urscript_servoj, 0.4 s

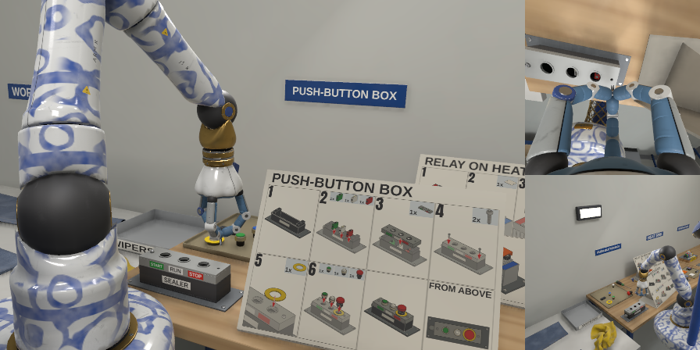R joints -39 21 -52 125 24 42 86, 425 -41 129, 4 -1 -100, -42 -91 -1, 3, tips 0 -10 133, 9 5 133, -7 4 133. Torso joints 581. Base. Camera -391 -416 468, 92 33 -23, 34 -94 3
servoj([-0.6811, 0.3614, -0.9010, 2.1800, 0.4241, 0.7307, 1.5053])
rq_move(250)
set_thumb([0.000, -0.010, 0.133])
set_index([0.009, 0.005, 0.133])
set_middle([-0.007, 0.004, 0.133])
set_torso([0.581])
set_base([0.000, 0.000, 0.0000])

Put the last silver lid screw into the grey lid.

servoj([-0.6148, 0.4304, -0.8428, 2.1998, 0.4927, 0.7095, 1.4537])
rq_move(255)
set_thumb([0.000, 0.001, 0.124])
set_index([-0.004, -0.003, 0.123])
set_middle([0.006, -0.004, 0.121])
set_base([0.000, 0.000, -0.0002])
